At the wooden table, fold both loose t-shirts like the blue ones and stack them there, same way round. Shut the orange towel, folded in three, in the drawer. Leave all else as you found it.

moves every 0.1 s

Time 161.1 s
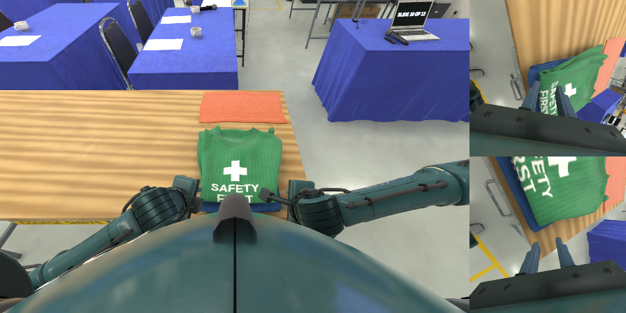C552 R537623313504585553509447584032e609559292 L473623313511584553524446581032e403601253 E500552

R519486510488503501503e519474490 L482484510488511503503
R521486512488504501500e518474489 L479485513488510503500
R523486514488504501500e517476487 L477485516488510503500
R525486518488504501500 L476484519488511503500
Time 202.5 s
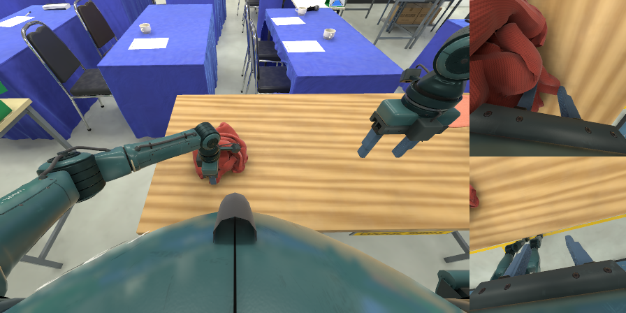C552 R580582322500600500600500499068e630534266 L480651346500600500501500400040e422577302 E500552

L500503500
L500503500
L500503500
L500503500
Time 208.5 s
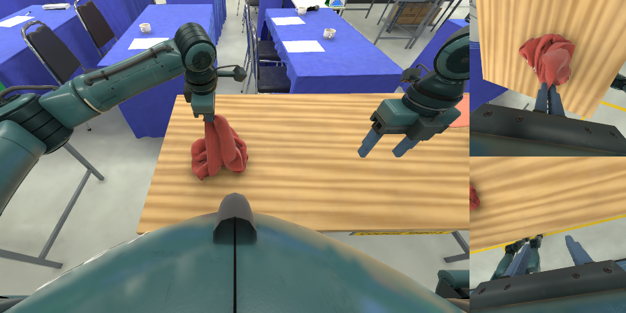C552 R580582322500600500600500499068e630534266 L482590358499596527502527404004e416551311 E500552

L502460513508500500500
L501460512508500500500
L501460511508500500500
L502459511508500500500
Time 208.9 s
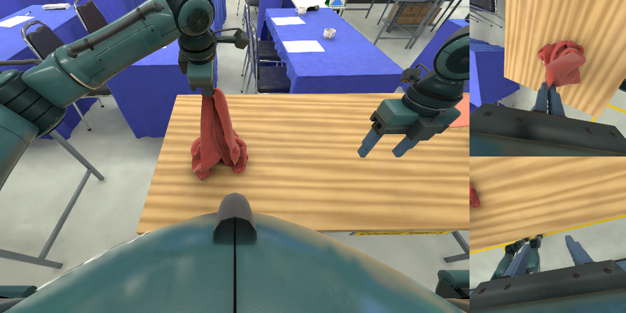C552 R580582322500600500600500499068e630534266 L483573364499593538502538407004e418543313 E500552

L502459510509500500500
L502459510510500500500
L501459510511500500500
L501459510511500500500
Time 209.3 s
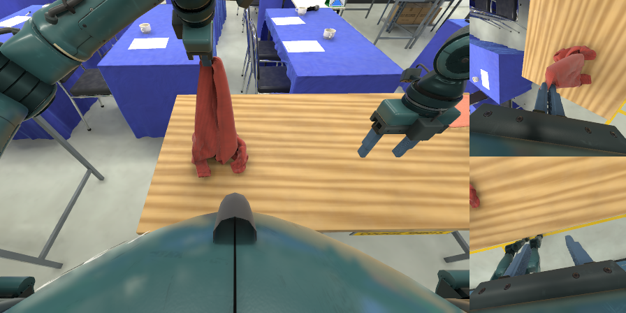C552 R580582322500600500600500499068e630534266 L483552369499585552502552415004e420534314 E500552

L502459510510500500500e504476500
L502458510510500500500
L502458509511500500500
L502458509511500500500
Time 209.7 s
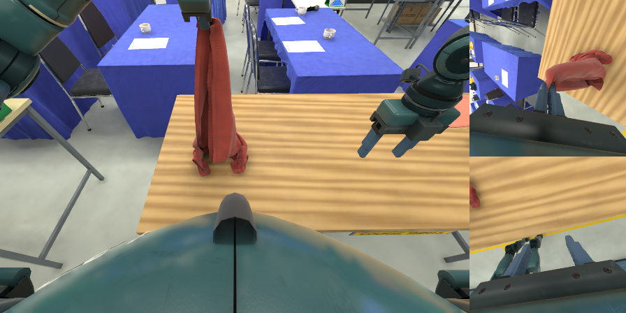C552 R580582322500600500600500499068e630534266 L484536373499578563502563422004e421525314 E500552

L502458509511500500500
L502458508511500500500
L502458507510500500500
L501458506510500500500
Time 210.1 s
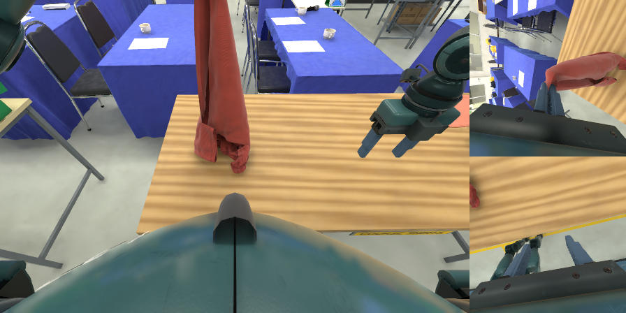C552 R580582322500600500600500499068e630534266 L485515377499566575501575434004e424517313 E500552

L502458504511501500500
L502457503511500500500
L502457503510500500500
L502458503510500500500
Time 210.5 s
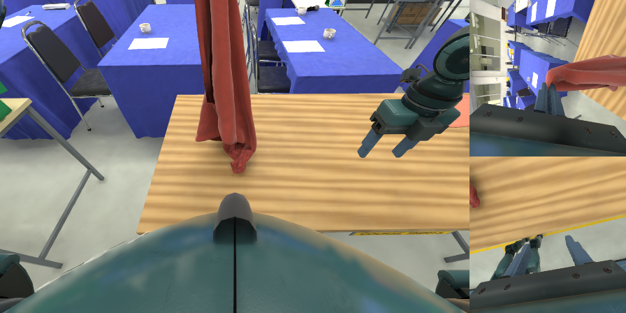C552 R580582322500600500600500499068e630534266 L486497379499554584501584446004e427509311 E500552

L502458503510500500500
L501457502510500500500e507479492
L502457502509500500500e508479491
L502457502509500500500e510481492
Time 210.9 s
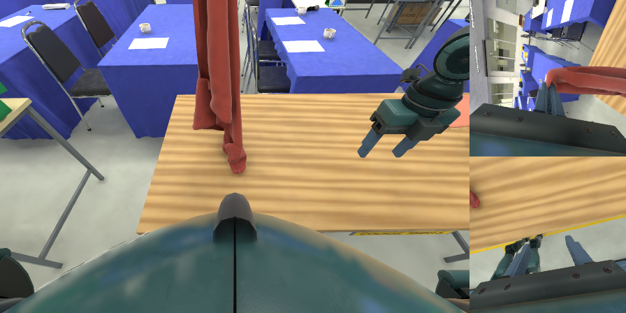C552 R580582322500600500600500499068e630534266 L486478380498542591501591458004e431500308 E500552

L502457502510500500500e510482492
L502457501510500500500
L502457501510500500500
L503456501510500500500
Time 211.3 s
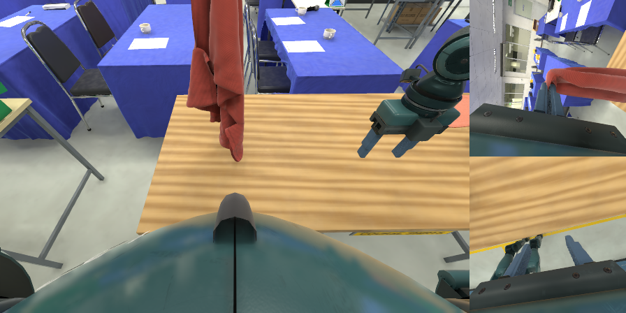C552 R580582322500600500600500499068e630534265 L487462381498531595500595469004e437492304 E500552

L502456500510500500500
L502459500509500500500
L501475500506501500500
hold
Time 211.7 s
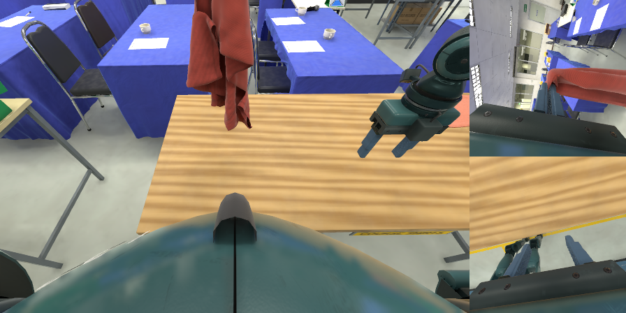C552 R580582322500600500600500499068e630534266 L488444381498518598500598482004e443486300 E500552

hold
hold
hold
L501499499
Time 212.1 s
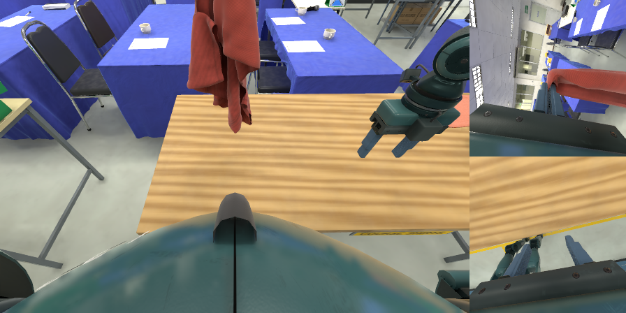C552 R580582322500600500600500499068e630534266 L488444381499518598500598482004e442486300 E500552

hold
hold
hold
hold
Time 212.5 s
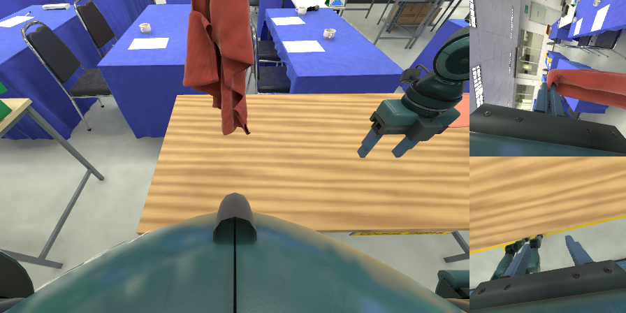C552 R580582322500600500600500499068e630534265 L488443381499518598500598482004e442486299 E500552

hold
E500492
E500468
E500437
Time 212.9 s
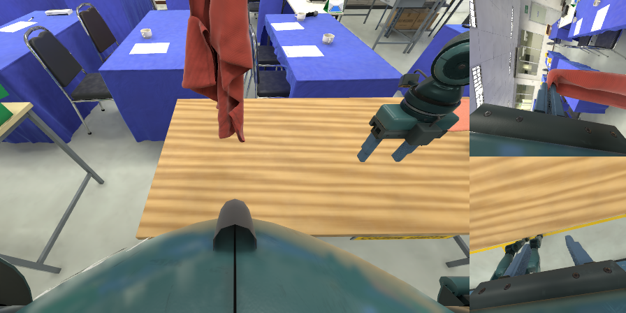C550 R580583322500600500600500499068e630534265 L488444380499518598500598482004e442487299 E500550

E500413
E500407
E500422
hold
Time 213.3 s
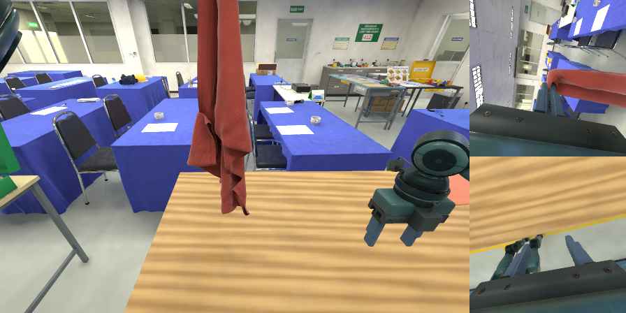C528 R580590318500600500600500499068e630541261 L488451376499518598500598482004e442494295 E500529

hold
hold
hold
hold
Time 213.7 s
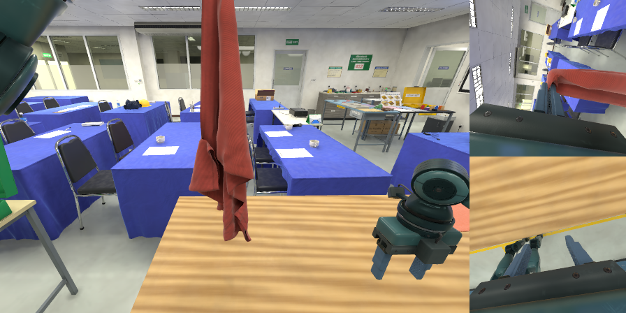C524 R580591317500600500600500499068e630543260 L488452376499518598500598482004e442495294 E500524

hold
hold
hold
hold
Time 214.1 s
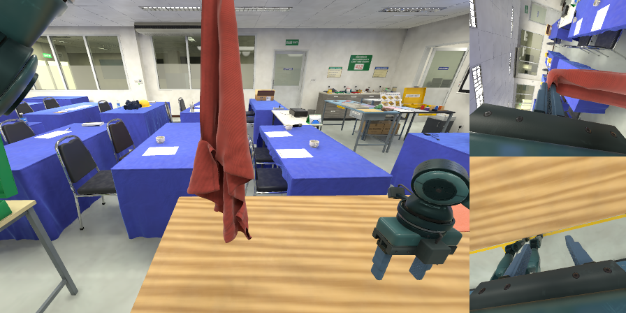C524 R580591317500600500600500499068e630543260 L488452376499518598500598482004e442495294 E500524

hold
hold
hold
hold
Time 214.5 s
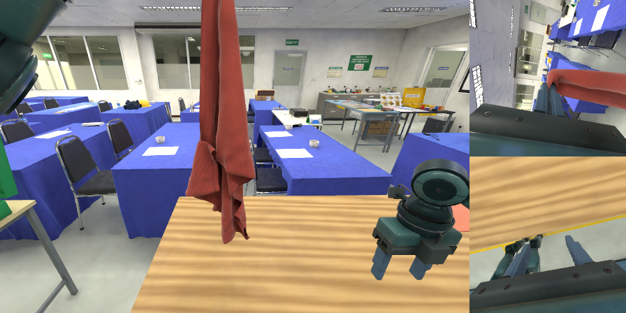C524 R580591317500600500600500499068e630543260 L488452376499518598500598482004e442495294 E500524

hold
hold
hold
hold
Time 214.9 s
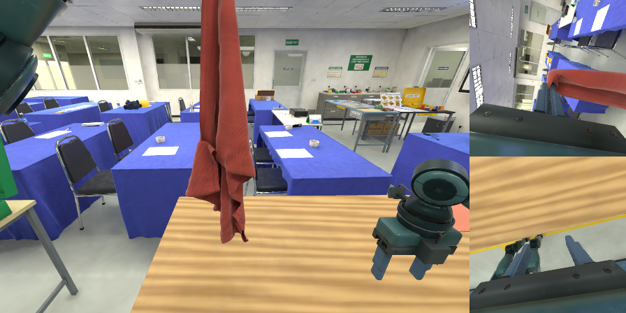C524 R580591317500600500600500499068e630543260 L488452376499518598500598482004e442495294 E500524

hold
hold
hold
hold
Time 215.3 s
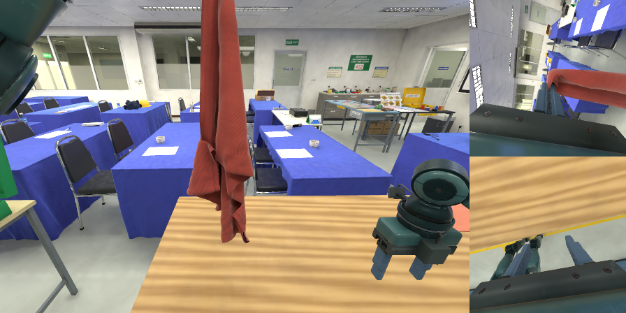C524 R580591317500600500600500499068e630543260 L488452376499518598500598482004e442495294 E500524

hold
hold
hold
hold
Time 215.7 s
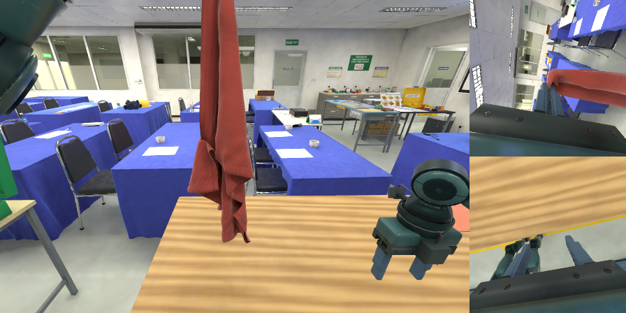C524 R580591317500600500600500499068e630543260 L488452376499518598500598482004e442495294 E500524

hold
hold
hold
hold
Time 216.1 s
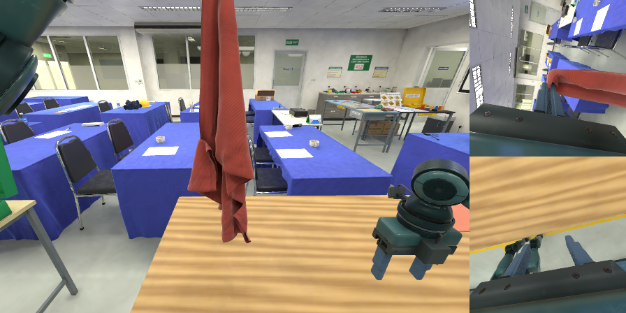C524 R580591317500600500600500499068e630543260 L488452376499518598500598482004e442495294 E500524

hold
hold
hold
hold
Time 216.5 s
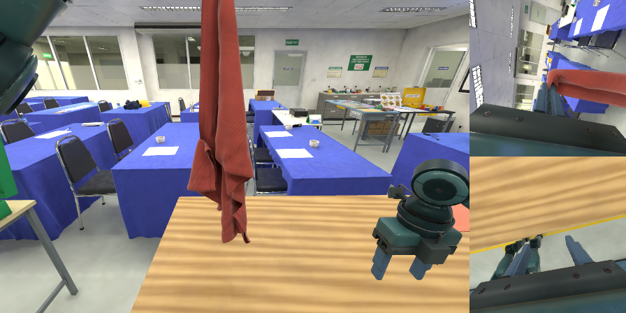C524 R580591317500600500600500499068e630543260 L488452376499518598500598482004e442495294 E500524

hold
hold
hold
hold
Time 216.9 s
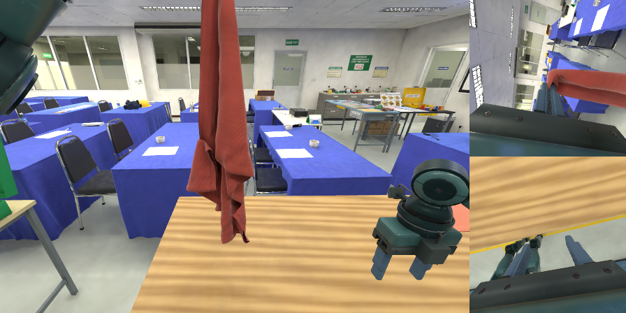C524 R580591317500600500600500499068e630543260 L488452376499518598500598482004e442495294 E500524

hold
hold
hold
hold
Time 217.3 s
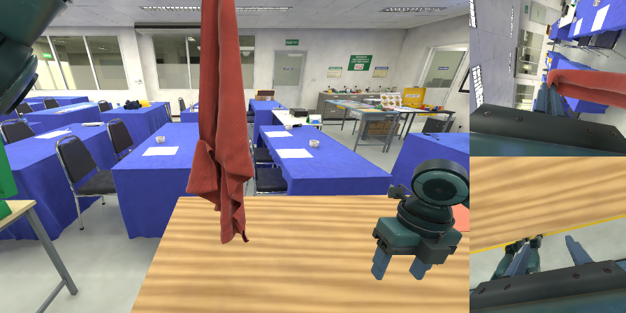C524 R580591317500600500600500499068e630543260 L488452376499518598500598482004e442495294 E500524

hold
hold
hold
hold
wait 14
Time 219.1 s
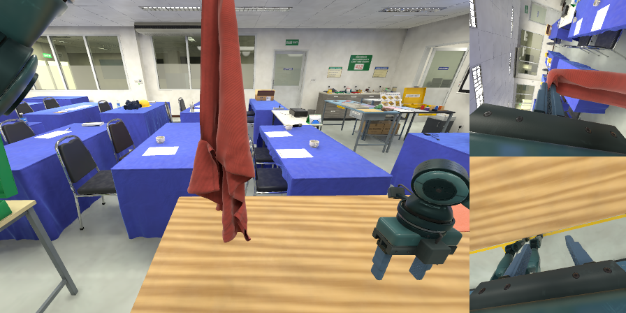C524 R580591317500600500600500499068e630543260 L488452376499518598500598482004e442495294 E500524

hold
hold
hold
hold
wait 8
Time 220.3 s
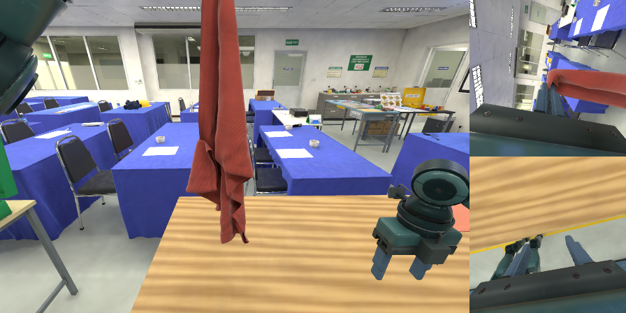C524 R580591317500600500600500499068e630543260 L488452376499518598500598482004e442495294 E500524

R484492500507500500500
R467484501514500500500
R461481502516499500500
R462481503516499500500
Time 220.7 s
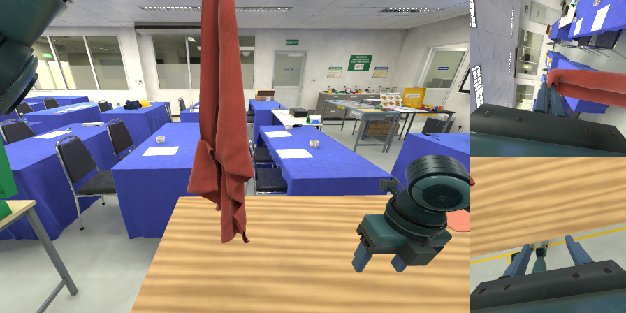C524 R569586317500599516600500499068e629541264 L488452376499518598500598482004e442495294 E500524

R463482503516500500500
R463483504516500500497
R464482505517499500500e485488525
R464482505516499500496
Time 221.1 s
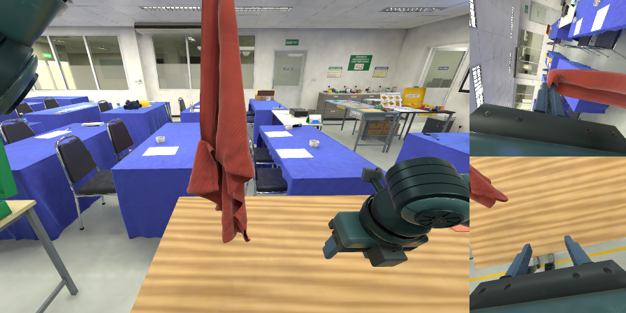C524 R553578319501592539600500500065e624538274 L488452376499518598500598482004e442495294 E500524

R465483505516499501500
R465484506516499501500
R465483507516499500500
R465483507517499500500
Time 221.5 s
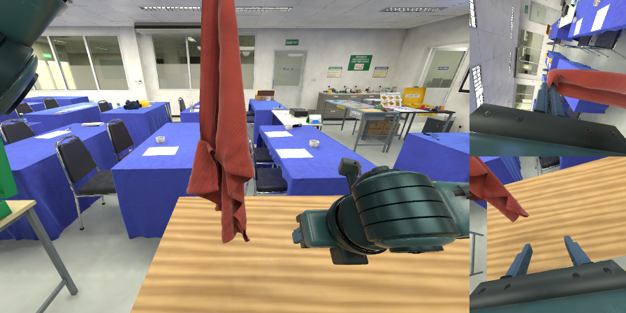C524 R535569321499578563600500501064e612533287 L488452376499518598500598482004e442495294 E500524

R466484507517499500500
R467484507516500500497e462486527
R467484508516500500500e460481523
R467484509517499500497e459473516
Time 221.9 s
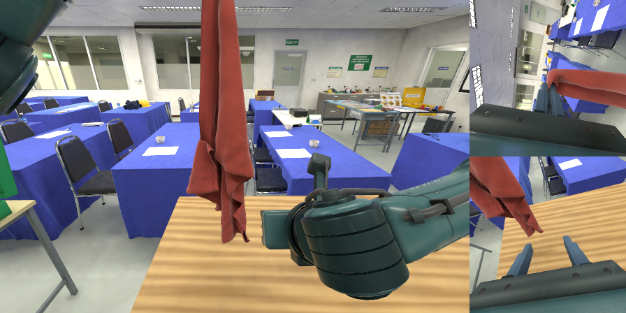C524 R520563324499560580600500501060e596526299 L488452376499518598500598482004e442495294 E500524

R468485511517499500500e458467510
R469485512517500500500e459471508
R469485513517500501500e457474504
R469485515517500501500e458479502
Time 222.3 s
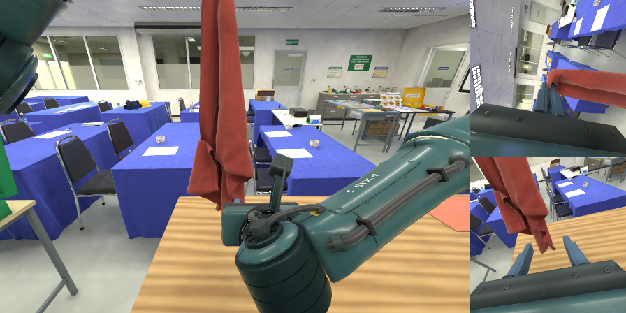C524 R508557329499541591600500501060e577513303 L488452376499518598500598482004e442495294 E500524

R469485517517499500500e460488503
R470486517517499500496e463494503
R471487518517500500500
R472488517516500500500
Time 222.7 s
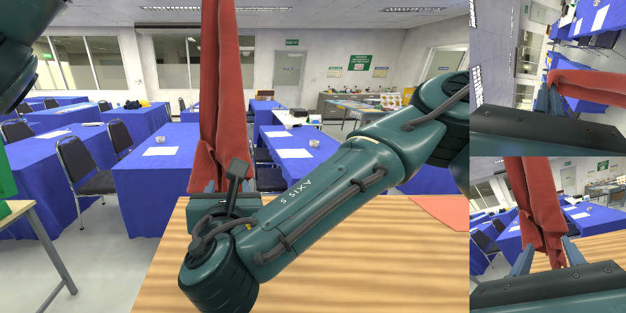C524 R493550337499513599600500501056e560510304 L488452376499518598500598482004e442495294 E500524

R483492510510499500500
R495498503
hold
R501500500500500500500
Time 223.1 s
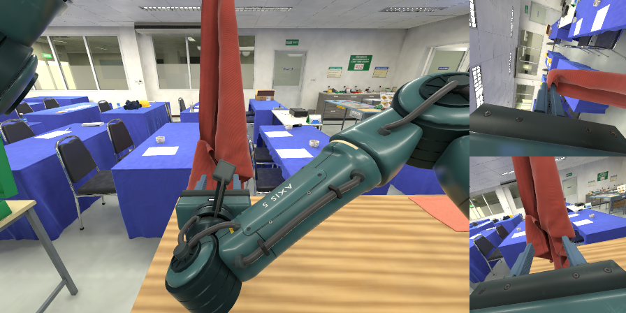C524 R490549339498507600600500502056e555510304 L488452376499518598500598482004e442495294 E500524

hold
hold
hold
R500500499
hold
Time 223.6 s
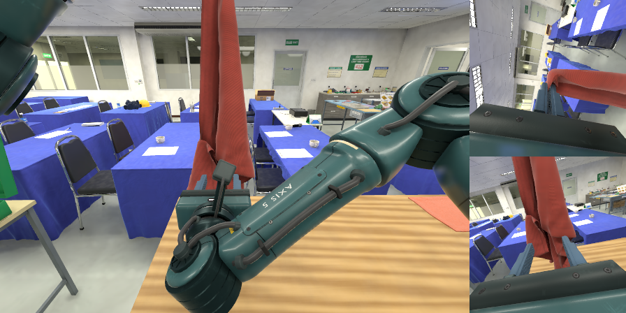C524 R490549339498507600600500502056e555510304 L488452376499518598500598482004e442495294 E500524

hold
hold
hold
hold
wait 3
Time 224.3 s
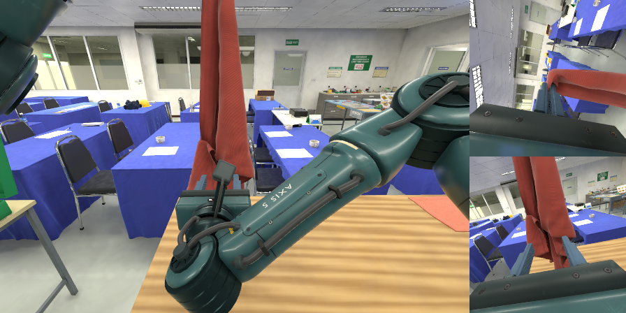C524 R490549339498507600600500502056e555510304 L488452376499518598500598482004e442495294 E500524

hold
hold
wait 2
Re505513506
R500501500e510530513
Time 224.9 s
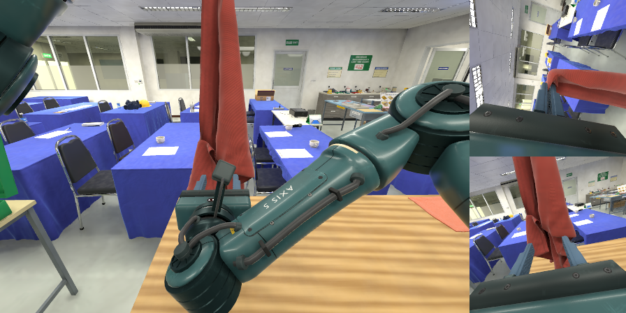C524 R490549339498507600600500502056e556513305 L488452376499518598500598482004e442495294 E500524

Re512540515
R500500500500500500500e511543513
Re509543510
R499501499e505542507
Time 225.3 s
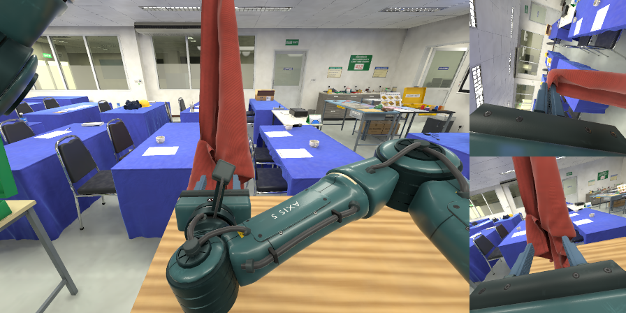C524 R490549339498507600600500502056e560531311 L488452376499518598500598482004e442495294 E500524

Re502541504
Re502542502 Le501501500
Re502543500
Re499544497
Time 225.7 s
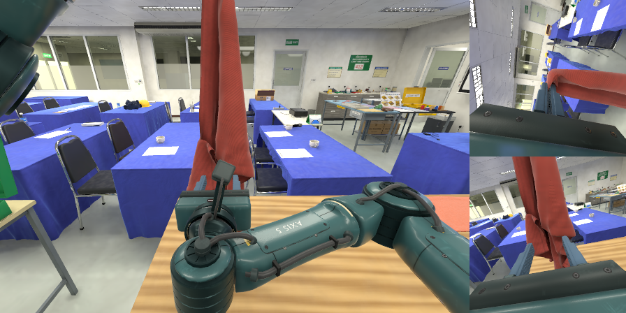C524 R490549339499507600600500501056e561549312 L488452376499518598500598482004e443495294 E500524

R499501499e497542495 L499500500
Re494541492
R499500499500500500500e492541490
R499500500e491539488
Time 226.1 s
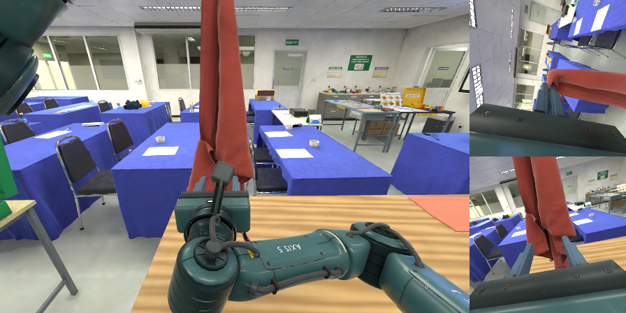C524 R490549339499507600600500501056e559568309 L488453376499518598500598482004e442495294 E500524

Re494526491
hold
hold
hold
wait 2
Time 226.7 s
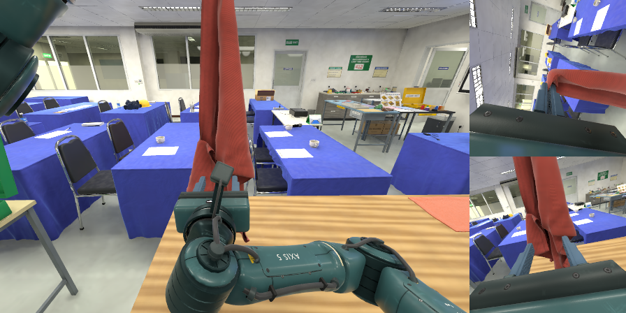C524 R490549339499507600600500501056e557574306 L488453376499518598500598482004e442495294 E500524

hold
R502505500503502494500e500506498
R503511500505504488497e500512495
R502513500506505486500e499511495
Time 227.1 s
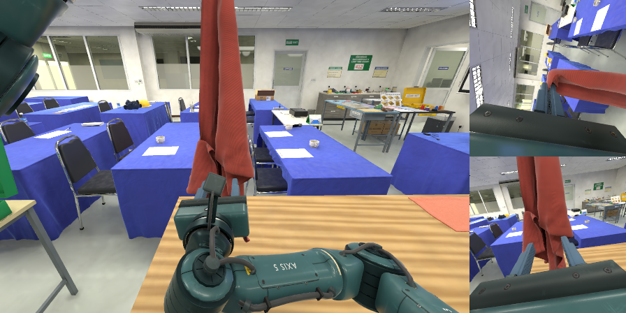C524 R491552339503502600599488497053e557577305 L488452376499518598500598482004e442495294 E500524

R502511500506505486500e499511495
R502510500506505486500e500512494
R502510501506504486500e500512493
R502509501506504486500e501511494
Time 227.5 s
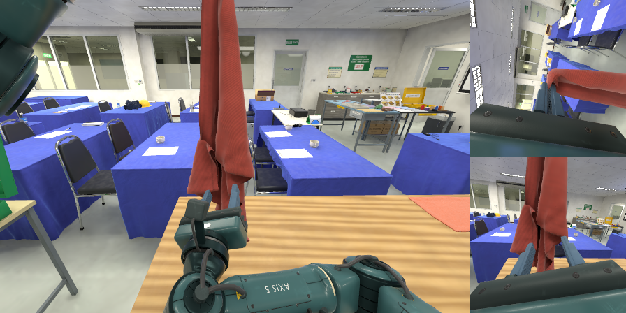C524 R492557340510491599594468488053e557582303 L488453376499518598500598482004e442495295 E500524

R502508502506505486497e501511494
R502507502506505486500e501510494
R502507502506505486500e502510494
R502506502506505486500e503510494
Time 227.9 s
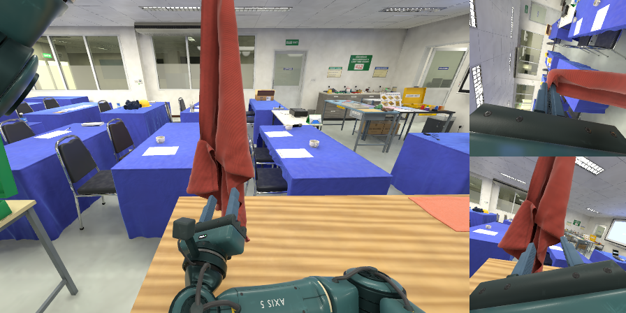C524 R493560341514479597584450477050e558586300 L488452376499518598500598482004e442495294 E500524

R502505502506505486497e503510493
R502504503506505486500e504510493
R501504503506504486500e504509493
R501504504506504486500e505509493
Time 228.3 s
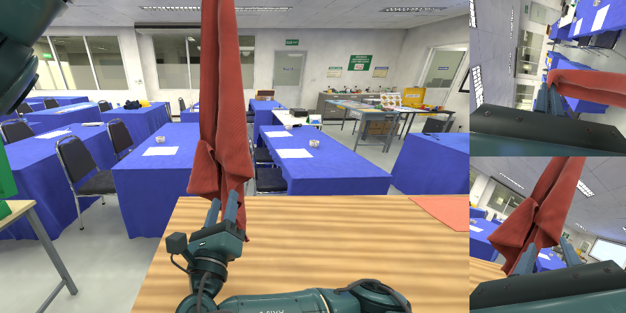C524 R493562342515467593569436466047e559590297 L488452376499518598500598482004e442495294 E500524

R501503504506505486500e505509493
R501502504506505486500e504508493
R501502504506505486496e505507494
R501502505506505486500e506502498
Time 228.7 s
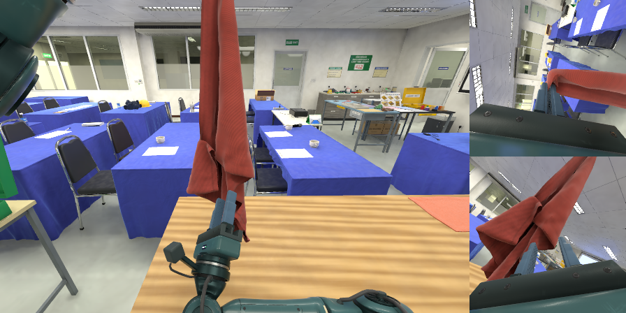C524 R494563344514456589553428456043e561594294 L488453376499518598500598482004e442495295 E500524

R501501506506504486500
R501500506506504486500
R501501506506505486500
R500500506506505486500
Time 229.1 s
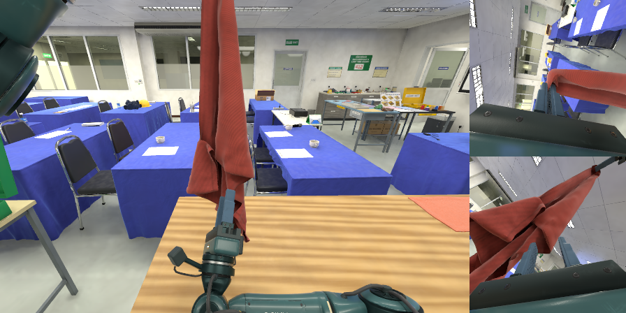C524 R494563347509444583531423445043e564592295 L488453376499518598500598482004e442495295 E500524

R500501507506505485496
R501501507506505486500
R501500507506504486500
R500499508506504487500e506489507
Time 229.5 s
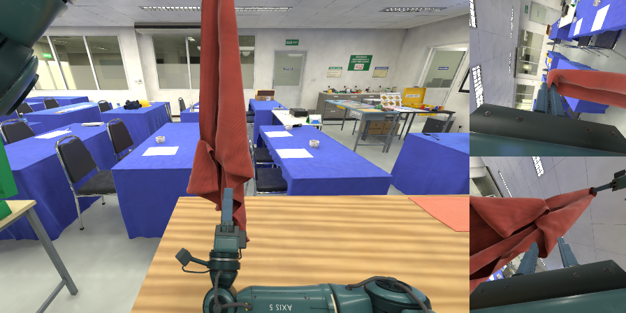C524 R494563350503437577512423437039e567589297 L488453376499518598500598482004e442495294 E500524

R500497511505504489500
R500487519503502493500
R499477526
R499473529
